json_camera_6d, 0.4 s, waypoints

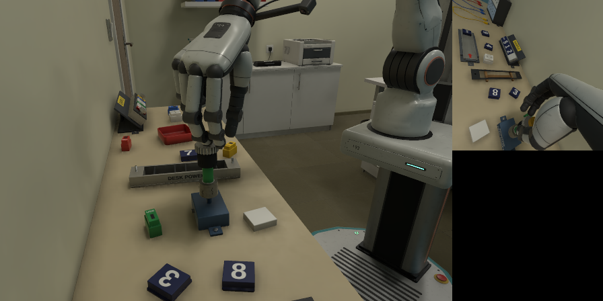R -7 -33 535, 0 92 40, -55 34 -77, 32, tips 21 40 177, 34 92 178, 9 95 179, -14 57 94, -30 55 84. Camera 366, -1 -92 -40
{"arm": {"position": [-0.007, -0.033, 0.535], "rotation": [0.837, 0.220, -0.502, -0.548, 0.336, -0.766], "gripper": 0.032, "thumb": [0.021, 0.040, 0.177], "index": [0.034, 0.092, 0.178], "middle": [0.009, 0.095, 0.179], "ring": [-0.014, 0.057, 0.094], "little": [-0.030, 0.055, 0.084]}}

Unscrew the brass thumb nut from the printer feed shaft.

{"arm": {"position": [-0.038, -0.034, 0.536], "rotation": [0.838, 0.212, -0.502, -0.545, 0.342, -0.766], "gripper": 0.032, "thumb": [0.021, 0.040, 0.177], "index": [0.034, 0.093, 0.178], "middle": [0.009, 0.094, 0.178], "ring": [-0.014, 0.057, 0.094], "little": [-0.030, 0.055, 0.084]}}
